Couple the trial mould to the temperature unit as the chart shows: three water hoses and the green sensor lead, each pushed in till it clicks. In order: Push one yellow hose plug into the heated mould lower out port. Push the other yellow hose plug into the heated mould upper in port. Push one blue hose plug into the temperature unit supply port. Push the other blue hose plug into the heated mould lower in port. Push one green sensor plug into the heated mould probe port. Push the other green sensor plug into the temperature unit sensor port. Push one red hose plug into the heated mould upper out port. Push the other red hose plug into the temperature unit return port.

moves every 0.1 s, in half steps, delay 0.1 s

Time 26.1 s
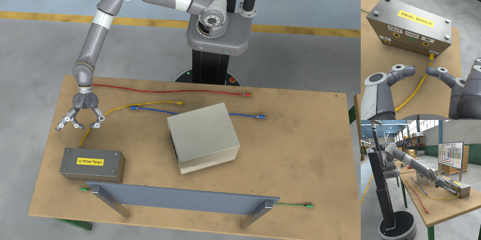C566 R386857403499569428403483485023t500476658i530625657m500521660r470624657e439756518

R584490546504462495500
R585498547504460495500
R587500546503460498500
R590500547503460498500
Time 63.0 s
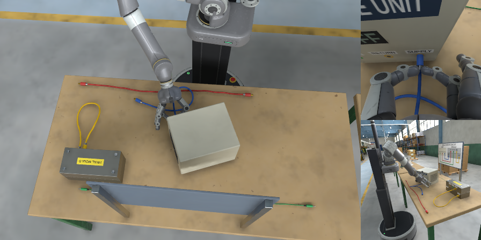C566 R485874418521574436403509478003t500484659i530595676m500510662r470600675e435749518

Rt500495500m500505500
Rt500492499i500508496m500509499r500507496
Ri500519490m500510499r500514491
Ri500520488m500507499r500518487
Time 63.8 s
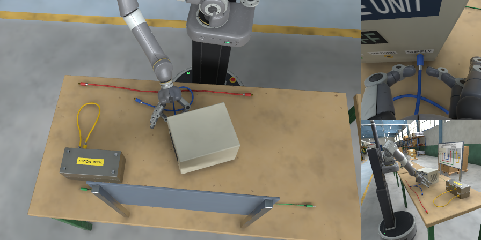C566 R485874418521574436403509478023t500476658i530622660m500522660r470622659e435749518

R498490508t500501500r500503498
R495480512
R492470514
R487460517503502501500
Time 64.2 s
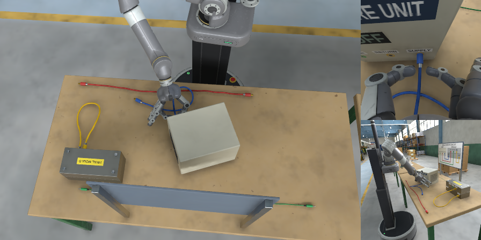C566 R484870420521574436403509478022t500476658i530624657m500522660r470625657e437745522

R478454513504508502500i500500499
R466454506505512501500
R454460497508518502500i500502498
R444466487509526504500
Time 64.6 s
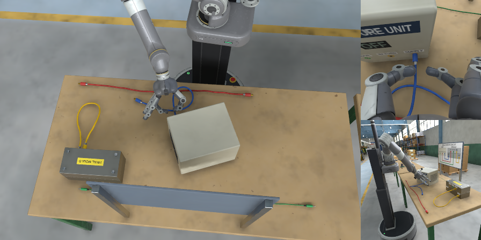C566 R476860422514577438401508488022t500476658i530621661m500522660r470625657e443730522

R442476480510530506500
R444486479512532505500
R446494483512534505500
R451498487511536503500
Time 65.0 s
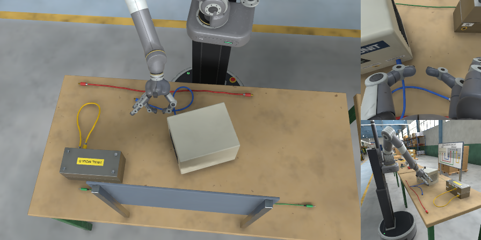C566 R464857418497583444401505513022t500476658i530623658m500522660r470625657e451718511

R457502493509536504500
R462506499510536506500
R467506503510536506500
R471506505508536507500
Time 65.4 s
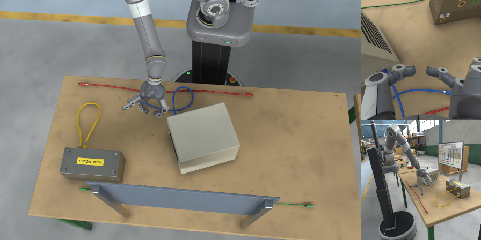C566 R454857418481586453408501540022t500476658i530623658m500522660r470625657e457712499

R476504510507536508500
R479502512505536509500
R483502515505536509500
R488502516505536509500e515500461
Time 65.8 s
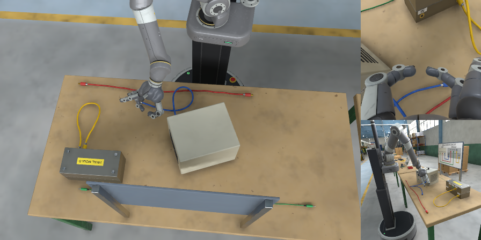C566 R449858420465586463423495563022t500476658i530623658m500522660r470625657e461711490

R490502519504536507500
R491502521504538507500
R493502523502538508500
R495502524502536508500
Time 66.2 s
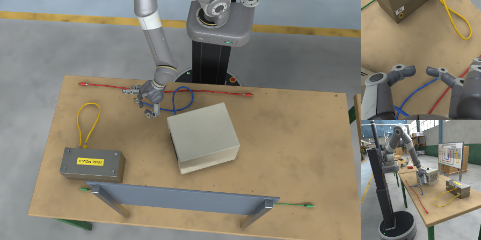C566 R447858425452585477444491582022t500476658i530623658m500522660r470625657e464711482

R494502529502536508500
R495500531502536508500
R498498532502536508500e514506469
R499498531503536510500e512508470
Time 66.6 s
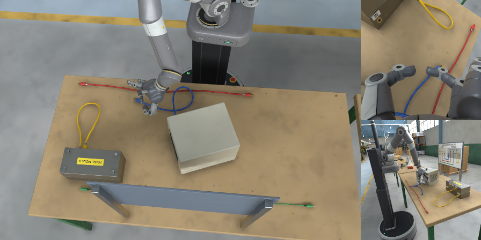C566 R445858432443582492469488594022t500476658i530623658m500522660r470625657e467712476

R500500532502536511500e512510465
R502504531501536509500e512512465
R502512531501536509500e507518464
R502520531501538509500
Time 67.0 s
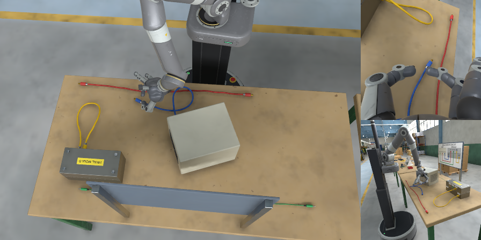C566 R445859439438578508496487599022t500476658i530623658m500522660r470625657e470714469

R501530530501536506500
R500538528501532506500
R501544525501528506500
R501548518500524504500e487552466
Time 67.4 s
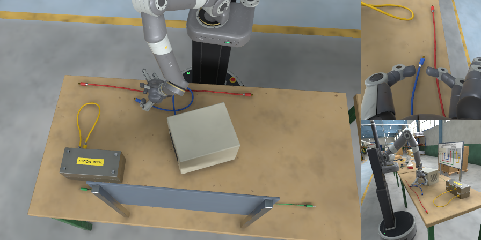C566 R445866446438575524522487597022t500476658i530623658m500522660r470625657e469723460

R500546512501516502500e485548474
R500542507501508502500e489542477
R500532504501504502500
R501522502
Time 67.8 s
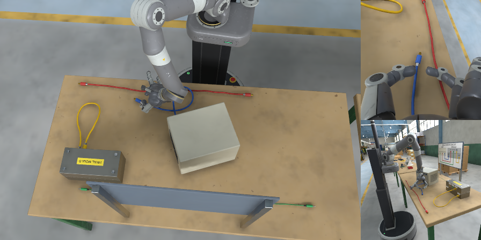C566 R445875448439573530531487594022t500476658i530623658m500522660r470625657e467732454

R500512500
hold
hold
hold
R497504499
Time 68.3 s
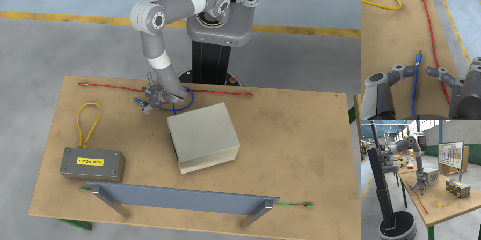C566 R445877448439573530531487594022t500476658i530623658m500522660r470625657e466733454

R493510500500502500500
R486520499500506500500
R481526499500506500500
R482530501
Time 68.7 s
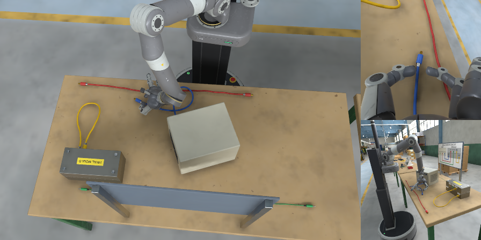C566 R443881448440573532534487593022t500476658i530623658m500522660r470625657e465737453

R486528504499502498500e483526503
R490522503e486522504
R497518502e493516500
R500512500e498512497
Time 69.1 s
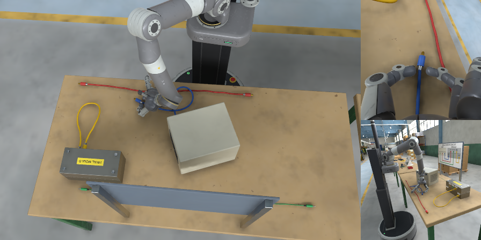C566 R440886448441574533534487593022t500476658i530623658m500522660r470625657e462742453

R500506500e497508499
R500502500
hold
Rt500499501
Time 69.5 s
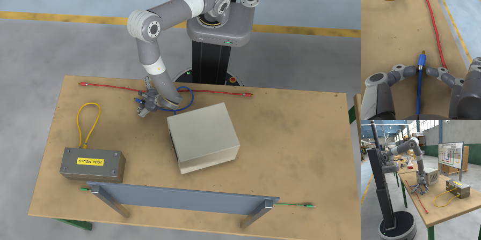C566 R440887448441574532534487593022t500477657i530623658m500522660r470625657e462743453

Rt500503501i500502498m500496500
Rt500504501m500495500
Rm500495500
Rt500504500i500502498m500495500
Rt500503500m500495500
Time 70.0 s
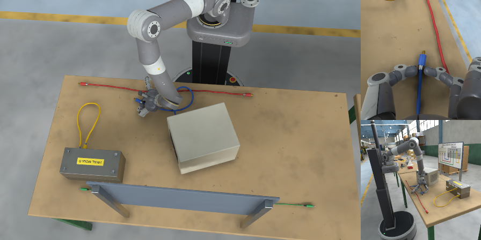C566 R440887448441574532534487593012t500481658i530622659m500516660r470625657e462743453

Rt500503500m500495500
Rt500503500m500495500
Rt500504500m500495500
Rt500504500m500499500
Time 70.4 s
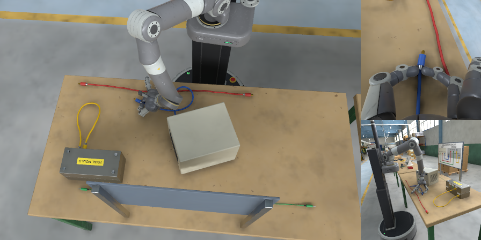C566 R441887448441574532534487593005t500484658i530622660m500511661r470625657e462743453

Rt500502498i500502498m500495497r500499501
Rt500503498i500501499m500493497r500497502
Ri500499500r500497503
Rr500496503
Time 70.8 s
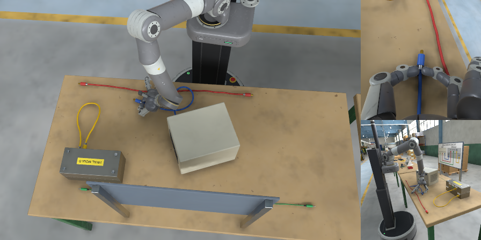C566 R441887448441574532534487593004t500484658i530620662m500511661r470622659e462743453

Ri500500499m500493496r500495504
Rt500504498i500502498m500492496r500497502
Rt500505497i500503498m500491495r500499500
R497500499
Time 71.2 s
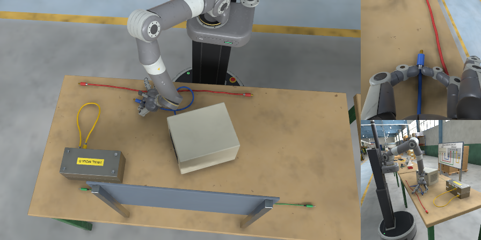C566 R441887449441574533534486593004t500484658i530615666m500511661r470617663e462743453

R497496499t500506497i500503498m500490495
R499486498m500489494r500501500
R499476498t500507496m500488493r500501499
R498464497499494503500i500499501r500501499
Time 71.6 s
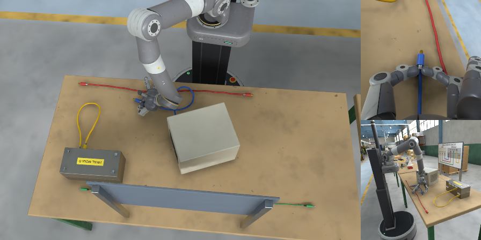C566 R440884448441574532534486593004t500484658i530617664m500511661r470616665e463740454

R494454494499490503500t500508495i500497502m500487492r500496502
R491444489499484503500t500507496i500494504m500488493r500492505e509450523
R488436484501478502500i500494504r500492505e510446529
R485436479502472503500t500508495i500498501m500487492r500492505e514446531
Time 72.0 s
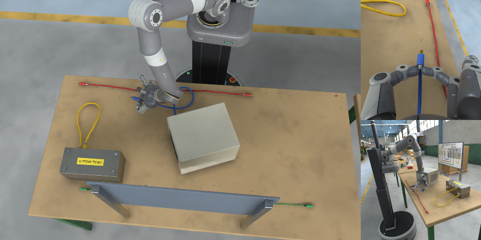C566 R438872446436573525523487597004t500484658i530607671m500511661r470609669e465729458

R484440477502468503500t500509495i500501499m500484491r500492505e514450531
R485448474500466504500t500510494m500483490r500492505e511454531
R482456473500464504500t500511494i500505497m500483489r500493503e508462530
R481466472500464504500i500506496m500482488r500497501e502470531
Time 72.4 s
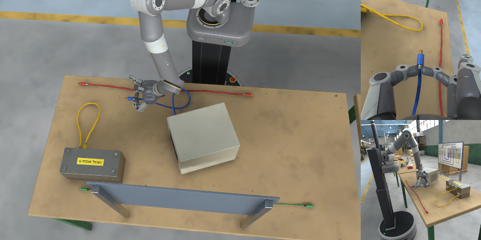C566 R435860440430571508497486599003t500484658i530604673m500510661r470599674e468719465

R483474471499464503500t500512493i500506496m500481488
R483482471499464503500i500505497m500480487
R483490471499464503500t500513493
R484496468498462501500t500513492m500479486
